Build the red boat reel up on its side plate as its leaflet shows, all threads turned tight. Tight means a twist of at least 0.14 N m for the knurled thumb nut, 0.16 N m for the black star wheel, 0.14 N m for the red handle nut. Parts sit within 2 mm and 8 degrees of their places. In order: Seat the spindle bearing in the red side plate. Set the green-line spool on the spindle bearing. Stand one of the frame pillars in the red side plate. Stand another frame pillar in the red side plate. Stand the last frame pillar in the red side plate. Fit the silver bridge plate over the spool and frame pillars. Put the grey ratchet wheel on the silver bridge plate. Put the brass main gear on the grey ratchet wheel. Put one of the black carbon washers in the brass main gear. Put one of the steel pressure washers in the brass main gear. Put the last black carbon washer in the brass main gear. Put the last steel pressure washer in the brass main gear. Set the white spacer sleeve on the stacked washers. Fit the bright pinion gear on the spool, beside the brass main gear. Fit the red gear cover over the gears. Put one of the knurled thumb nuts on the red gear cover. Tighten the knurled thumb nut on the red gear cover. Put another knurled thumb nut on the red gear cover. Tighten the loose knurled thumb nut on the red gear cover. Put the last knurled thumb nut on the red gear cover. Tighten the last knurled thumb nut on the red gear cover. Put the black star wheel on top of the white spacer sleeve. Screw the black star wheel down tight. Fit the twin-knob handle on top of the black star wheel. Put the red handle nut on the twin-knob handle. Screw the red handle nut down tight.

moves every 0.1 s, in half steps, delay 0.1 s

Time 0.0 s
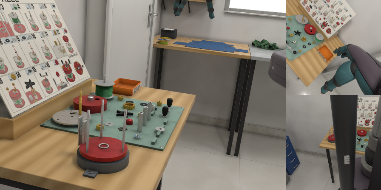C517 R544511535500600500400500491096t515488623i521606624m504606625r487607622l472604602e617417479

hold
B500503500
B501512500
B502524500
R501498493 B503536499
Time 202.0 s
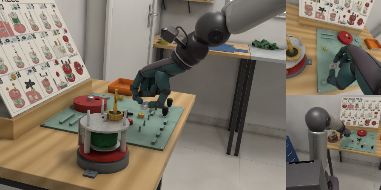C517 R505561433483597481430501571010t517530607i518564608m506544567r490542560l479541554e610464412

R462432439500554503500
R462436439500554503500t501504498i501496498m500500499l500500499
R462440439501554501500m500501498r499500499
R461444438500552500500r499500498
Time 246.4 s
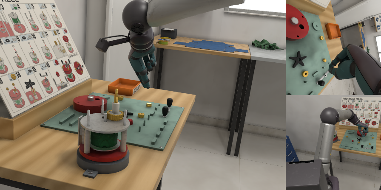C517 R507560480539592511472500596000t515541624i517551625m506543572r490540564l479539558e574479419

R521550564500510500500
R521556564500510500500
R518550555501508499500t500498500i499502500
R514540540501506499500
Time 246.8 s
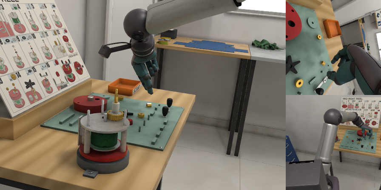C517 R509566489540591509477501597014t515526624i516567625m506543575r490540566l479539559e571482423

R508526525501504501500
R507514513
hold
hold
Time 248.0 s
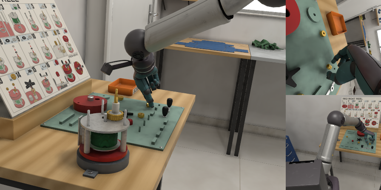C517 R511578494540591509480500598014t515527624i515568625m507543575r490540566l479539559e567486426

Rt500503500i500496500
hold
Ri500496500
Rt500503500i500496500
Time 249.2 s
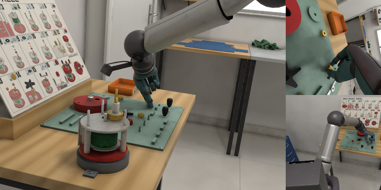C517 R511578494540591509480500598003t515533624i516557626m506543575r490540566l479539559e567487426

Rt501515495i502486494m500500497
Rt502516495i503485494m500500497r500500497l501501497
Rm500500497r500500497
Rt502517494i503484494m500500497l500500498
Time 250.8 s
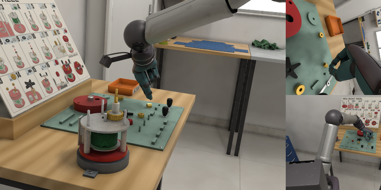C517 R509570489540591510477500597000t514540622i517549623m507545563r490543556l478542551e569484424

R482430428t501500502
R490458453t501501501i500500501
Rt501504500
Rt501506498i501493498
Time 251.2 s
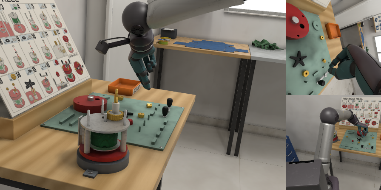C517 R507560479539591512471499596000t514539624i517552626m507543574r490540566l479539559e574479419

Rt502511496i502488496m500500497r500500497l500500498
Rt501505498i501494498l501500497
R503498503t502504499i501496499r500500498l501500498
R506500514500502500500t501499500i499503501m499500500l501500500
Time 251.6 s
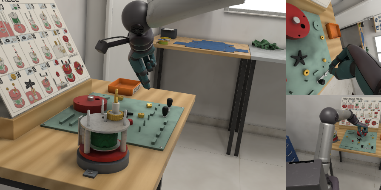C517 R507560479539591512471500596000t514539624i517550625m507544571r490540563l479539557e574478418

R510506530500504500500t501491500i498515502m500500502r500500502l500500502
R515526550500508500500t501488500i498519501m500500503
R520544562499510501500t500489500i498517500r500500502
R521554567499512501500t500494500i499508498l500500501
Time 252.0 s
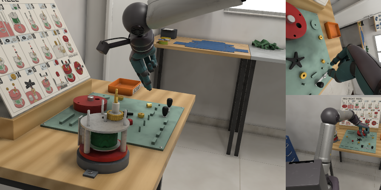C517 R508562483540591511473500596008t515531624i515563628m506543573r490540565l479539559e573479420

R520554559499510501500i500501498
R515544544500508500500
R511534531i500499500
R507520518
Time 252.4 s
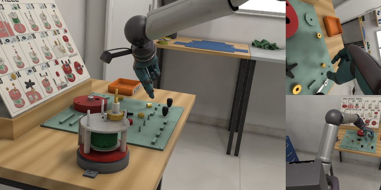C517 R510570492540591508479501598013t515527624i515566625m507544574r490540566l479539560e570483424

hold
hold
hold
hold
R501514499
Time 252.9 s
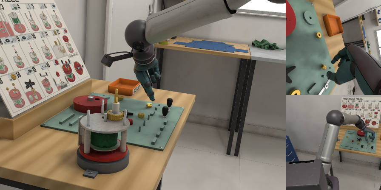C517 R511572494540591508479500598014t515527624i515567626m507544574r490540566l479539560e569484425

R501528499501502501500
R501538499
R501534499
R501524499
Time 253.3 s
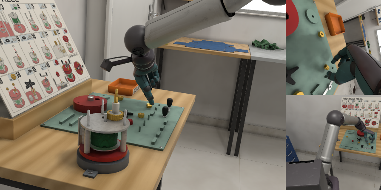C517 R511576494540591508480500598014t515527624i515567626m507544574r490540566l479539560e568485426

hold
hold
Rt500505500i500494500
hold
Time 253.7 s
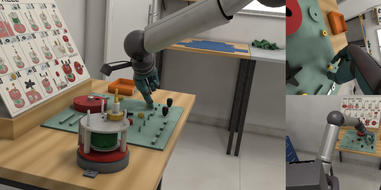C517 R511578494540591508480500598014t515527624i515567626m507544574r490540566l479539560e567487426

Rt500505500i501494500
Rt500504500i501494500
Rt500504500i501494500
Rt500504500i501494500
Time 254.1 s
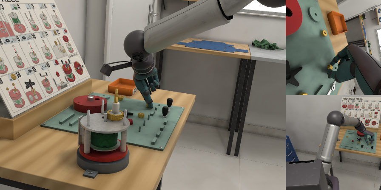C517 R511578494540591508480500598004t515533624i516559626m507544574r490540566l479539560e567487426

Rt500503499i500496498
Rt501509497i502490496m500500498r500500498l500501498
Rt502516494i503484493m500500497r500500497l501500497
Rt502518494i503484494m500500497
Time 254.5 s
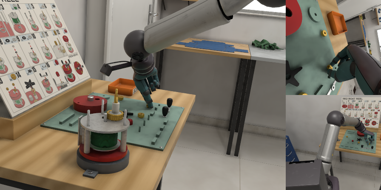C517 R511578494540591508480500598001t515534624i516556625m507544573r490540565l478539559e567487426

Rt502514495i502487495m500500497r500500497l501501497
Rt503514495i501485494m500500497r500500497l501501497
Rt504514495m500500497
Ri502485494m500500497r500500497l500500498
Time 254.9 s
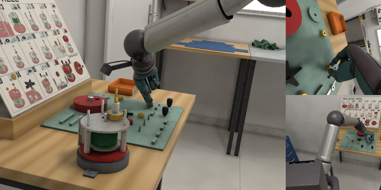C517 R511578494540591508480500598000t514536623i516555625m507544569r490540561l479540555e567486426

Rm500500497l500500498
hold
Rm500500497r500501498l500501498
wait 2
R501484496499498501500t505514495m500501498r500501499l500501499
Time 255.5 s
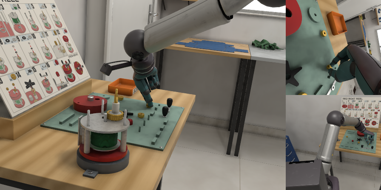C517 R511578494540591509480500598000t514536623i516555625m507544564r490541557l479541552e567486426

R499466487
R493442467500494500500t504512496i502489495r500501499
R486428446500492500500t500502500i501497499r499501499e528470475
R478414421500488500500t500504499i501496498m500500501r499501500l500500501e534464466
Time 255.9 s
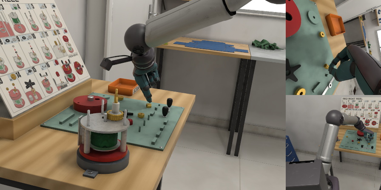C517 R510573491539592509478500598000t516541622i517550623m507545563r490542556l478542551e568485425

R474410408500484500500t499498502i499502502m499499512r500498510l501497509
R479430425t499500502
R487458453i500500502
Rt500503500i500498500
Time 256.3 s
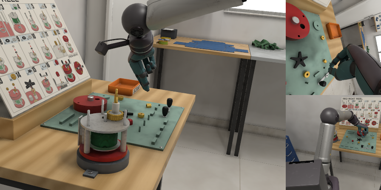C517 R506561479538592512472500596000t515539624i516553625m506544573r490540565l479539559e573479419

Ri501497499
Rt501510496i501490496m501500498r500501498l500501498
Rt502515494i503486494m501500497r500500498l500500498
R506500509t502511496i502490496r500500498
R510502521500502500500t501498499i500502499m500499500r500499500
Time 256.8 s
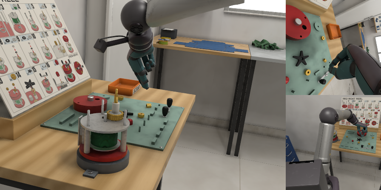C517 R506560478539591512471500596000t515541624i517551625m506544573r490541565l479539558e574478418

R514516540t500487500i497513500m500500502r500500502l500500501
R520536557500504500500t500485501i498516501
R521550564500504500500i498513501
R522556565500506500500l500500501
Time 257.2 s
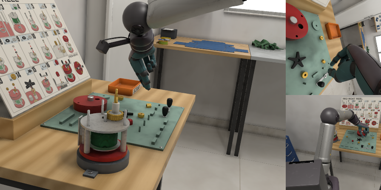C517 R507562482539591511472500596005t515532624i516561625m507544574r490540566l479539559e574479420

R520550554t500498500
R515542541
R510528524
R507516513
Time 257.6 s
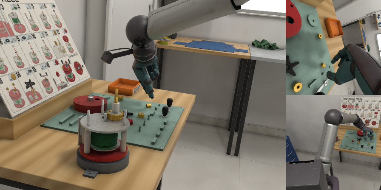C517 R510570491539591510474500597014t515526624i515567626m507544574r490540566l478539560e571483424

hold
hold
hold
R501514499
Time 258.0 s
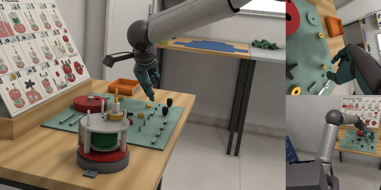C517 R511572493539591510474500597014t515526624i515567626m507544574r490540566l478539560e570483425

R501530499
R504538499
R504536499
hold
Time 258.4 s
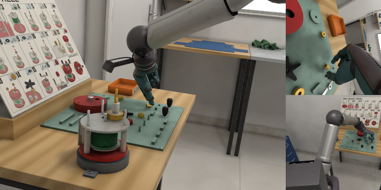C517 R511576493539591510475500597014t515526624i515567626m507544574r490540566l478539560e569484425

hold
R501504499
Rt500505500i500495500
hold
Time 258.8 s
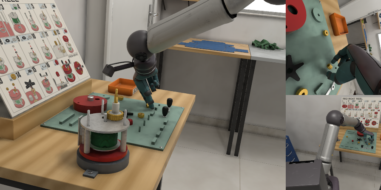C517 R511578493539591510474500597014t515526624i515567626m507544574r490540566l478539560e568485425

Rt500505500i500495500
Rt500504500i501495500
Rt500504500i501495500
Rt500504500i501495500
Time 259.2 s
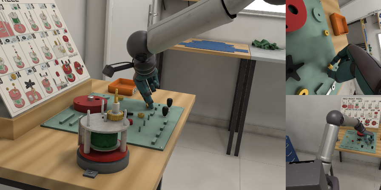C517 R511579493539591510474500597005t515532624i516560626m507544574r490540566l478539560e568485425

Rt500504500i500498500
Rt500505499i501493498r500500499
Rt501511496i502487495m500500497r500500497l501501498
Rt502516494i503482493
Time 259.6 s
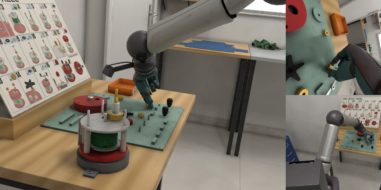C517 R511579493539591510474500597002t515534625i516558626m507544574r490540566l478539560e568485425

Rm500500497r500500497l501501497
Rt502517494i503483493m500500497r500500497
Rm500500497r500500497l500500498
Rm500500497r500500497l500500498
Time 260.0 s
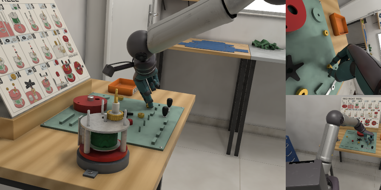C517 R511578493539591510474500597000t514536624i517556625m507544570r490540562l479540556e568485425

hold
Rt503515495m500500497r500500497l500501498
hold
Rt504515495m500500497r500501497l500501498
hold
R501498499m500501498l500501498
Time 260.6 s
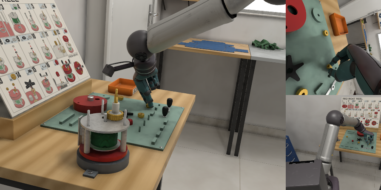C517 R511578493539591510474500597000t514536624i518556625m507544565r490540558l479541553e568485425

R501484496m500501498r499501499
R499466487
R493446470500496500500
R487430450500492500500t501506498i500494498r500501500e530470476
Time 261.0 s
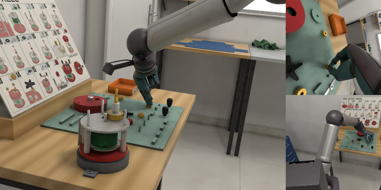C517 R511576492539591510475500597000t515541622i518550623m507545563r490542556l478542551e569484425

R481416426500488500500t501507497i500493497m500500501e535464468
R478410412500486500500t500499502i498502502m499498512r500498510l501497508e538462462
R482430428i499501502r500498510
Rt501501502
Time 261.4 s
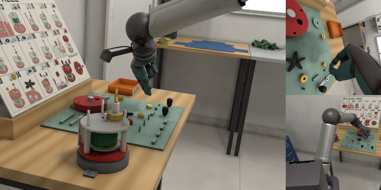C517 R508565483539591512470500595000t514540623i517551624m507544565r490541558l478541553e574479420

Rt501503500i500498500
Rt501508497i501492497m500500499r500500499
Rt502515494i503485494m501500497r500500497l500500498
Rt502513495i503487495r500500498l501500498
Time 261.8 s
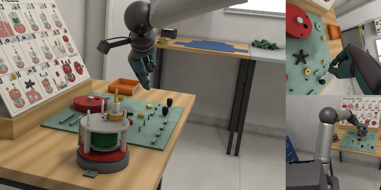C517 R506560478539591514467500594000t515541625i516552626m506543574r490540566l479539559e575477418

R504500507t501509497i501492497
R507502518t501497499i498503499m500500501r500500501l501500500
R513516535500502500500t500487500i497514500m499500503r500500502l500500502
R518534550t500485500i498516500
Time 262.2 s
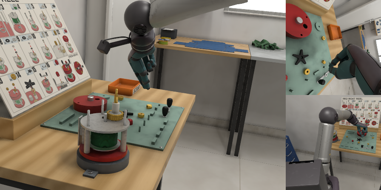C517 R507560479539591513467500594000t515541624i517552625m507543572r490540564l479539558e575478418

R522550557500504500500
R522556557
R518550547i499502500
R514540534
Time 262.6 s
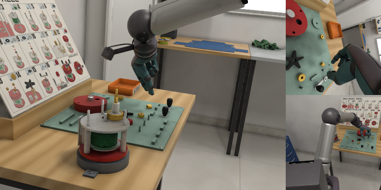C517 R509566486539591513469500595014t514527624i516567625m506543574r490540566l479539559e573480421

R510526521501502501500
hold
hold
R503502500500500500500t501501500
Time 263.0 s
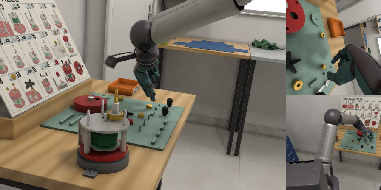C517 R511572491539591512469500595015t515526624i515567625m506543574r490540566l479539559e572481423

hold
hold
R501516499
R501530499
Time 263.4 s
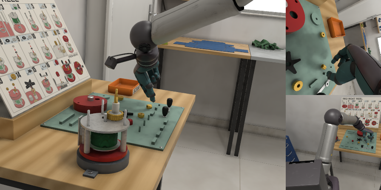C517 R511572491539591512469500595014t515527624i515567625m506543574r490540566l479539559e572482423

R501538496
R501534496
R501522496
hold
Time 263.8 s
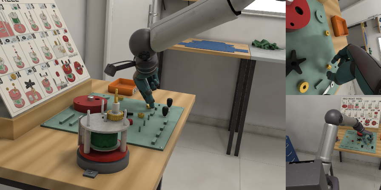C517 R511577490539591512469500595014t515527624i515567625m506543574r490540566l479539559e570483424

hold
Rt500503500i500496500
hold
hold
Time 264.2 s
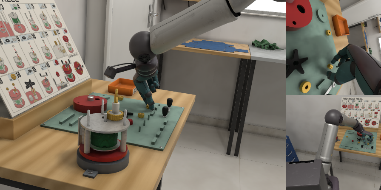C517 R511578490539591512469500595012t515528624i515566625m506543574r490540566l479539559e569484424

Rt499503500i500496500
Ri500496500
Rt499503500i500496500
Rt500503500i500496500
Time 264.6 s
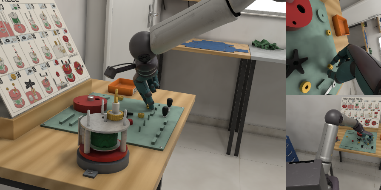C517 R511579490539591512469500595006t515531624i515561626m506543574r490540566l479539559e569484424

Ri500496500
Rt500503500i500496500
Rt500499500i500499499
Rt501506498i501493497m500500499r500500499l500500499
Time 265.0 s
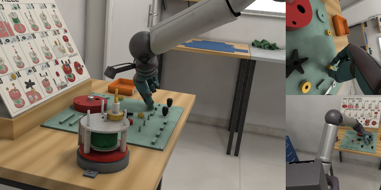C517 R511578490539591512469500595003t515533624i516558626m506543574r490540566l479539559e569484424

Rt501511496i502488495m501500497r500500497l500500497
Rt502515495i502486495l501500497
Rm500500497r500500497
Rm500500497r500500497l501501497
